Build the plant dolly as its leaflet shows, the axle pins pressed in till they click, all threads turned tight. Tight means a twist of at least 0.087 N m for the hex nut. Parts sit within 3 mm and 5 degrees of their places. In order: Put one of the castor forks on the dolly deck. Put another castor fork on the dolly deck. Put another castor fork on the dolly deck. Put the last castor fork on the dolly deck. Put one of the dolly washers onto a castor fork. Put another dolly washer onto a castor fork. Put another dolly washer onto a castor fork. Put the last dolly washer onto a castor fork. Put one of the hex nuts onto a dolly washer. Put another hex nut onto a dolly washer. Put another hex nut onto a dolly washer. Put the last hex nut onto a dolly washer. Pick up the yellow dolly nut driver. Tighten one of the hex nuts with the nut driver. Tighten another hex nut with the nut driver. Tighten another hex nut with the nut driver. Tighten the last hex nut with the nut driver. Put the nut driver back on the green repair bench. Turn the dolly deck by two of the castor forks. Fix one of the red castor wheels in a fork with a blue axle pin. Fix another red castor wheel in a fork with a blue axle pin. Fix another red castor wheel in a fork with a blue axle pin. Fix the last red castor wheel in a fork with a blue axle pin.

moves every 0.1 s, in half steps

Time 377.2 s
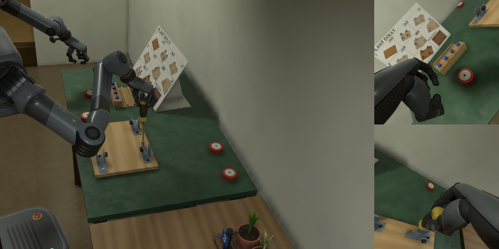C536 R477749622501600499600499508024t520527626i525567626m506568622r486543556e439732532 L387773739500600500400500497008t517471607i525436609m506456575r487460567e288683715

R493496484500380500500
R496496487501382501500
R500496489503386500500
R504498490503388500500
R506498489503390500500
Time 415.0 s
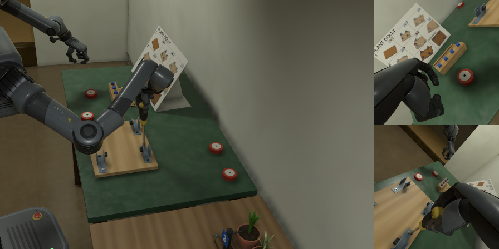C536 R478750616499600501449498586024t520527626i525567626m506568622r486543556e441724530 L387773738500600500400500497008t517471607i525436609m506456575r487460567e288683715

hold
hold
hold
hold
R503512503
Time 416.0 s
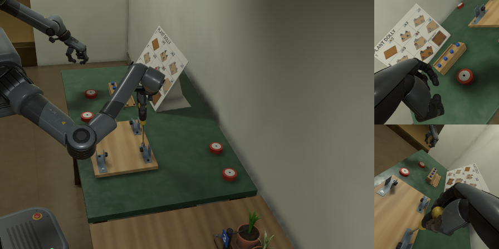C536 R477750617500600502481498598024t520527626i525567626m506567621r486543556e437725524 L387773738500600500400500497008t517471607i525436609m506456575r487460567e288683715

R496516507499568501500
R496516507499568501500
R499516507500566500500t503542482
R499516507500566500500
R501516507500568500500
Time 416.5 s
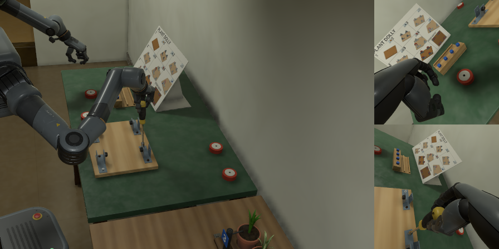C536 R476750619501600501541498591024t518527625i525566626m506568621r486543556e433724516 L387773738500600500400500497008t517471607i525436609m506456575r487460567e288683715

R501516507500568503500
R503516509500568503500t507542482
R504516507500568500500
R504516507500566500500
R504516507499566501500
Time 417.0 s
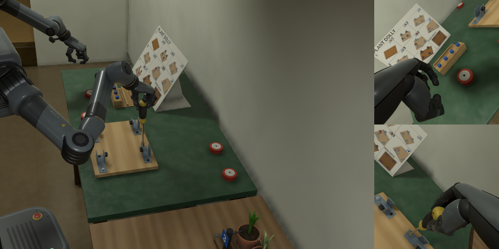C536 R477750621501600502586498550024t518527625i525567626m506568621r486543556e434729522 L387773738500600500400500497008t517471607i525436609m506456575r487460567e288683715

R507516507499568501500
R508516506499568501500
R507516504499568501500
R508516503499564501500
R506510500499540501500
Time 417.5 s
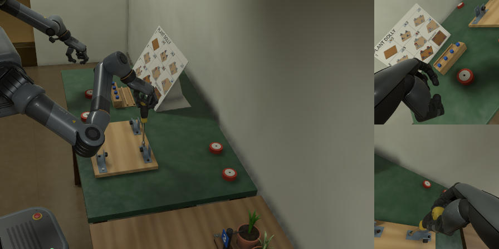C536 R478750622502600501600498497024t519527625i525567626m506568621r486543556e439735538 L387773738500600500400500497008t517471607i525436609m506456575r487460567e288683715

R503504500
R501498499
R500492497499492501500
R496492496500452500500
R490496493500406500500
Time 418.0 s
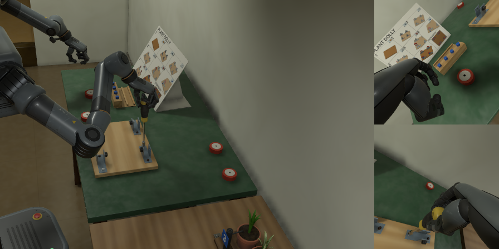C536 R478750622501600500599499516024t519527625i525567626m506568622r486543556e439734536 L387773739500600500400500497008t517471607i525436609m506456575r487460567e288683715

R487498487500384500500
R490496484500380500500t507542482
R496496484501382499500
R500498486503384500500
R502498487501388501500
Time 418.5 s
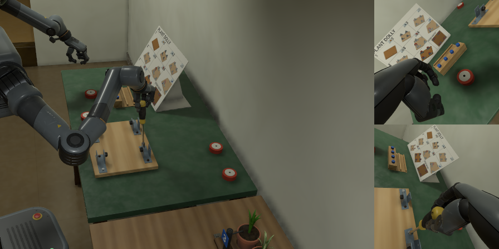C536 R476750618500600500532500595024t521527626i525567626m506567621r486543556e433726517 L387773738500600500400500497008t517471607i525436609m506456575r487460567e288683715

R504496487501390501500
R509498489501388501500
R509500492501384501500
R506498494501414501500
R501498499501460501500
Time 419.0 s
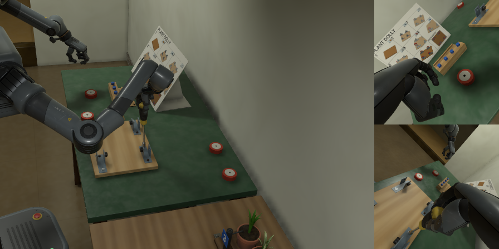C536 R478750616499600501447499585024t521527626i525567626m506567621r486543556e441724529 L387773738500600500400500497008t517471607i525436609m506456575r487460567e288683715

hold
hold
hold
hold
R500512503
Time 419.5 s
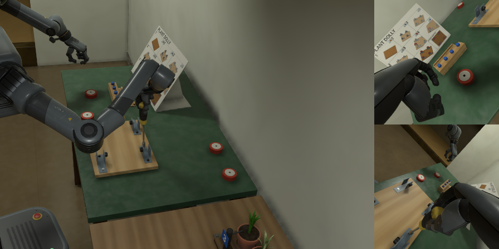C536 R478750616499600501446499584024t521527626i525567626m506567621r486543556e441724531 L387773738500600500400500497008t517471607i525436609m506456575r487460567e288683715

R497520503500506500500
R494516503500528500500
R494516503499552501500
R497516503499564501500t503542482
R499516504500566500500
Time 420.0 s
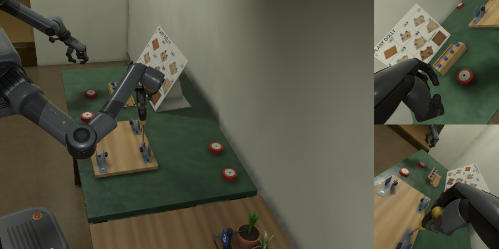C536 R477750617500600501475499597024t521527626i525567626m506567621r486543556e438725524 L387773738500600500400500497008t517471607i525436609m506456575r487460567e288683715

R497516506500568500500
R496516507500568503500
R497516508500568503500
R499516507500566500500
R501516507500566500500e490518496
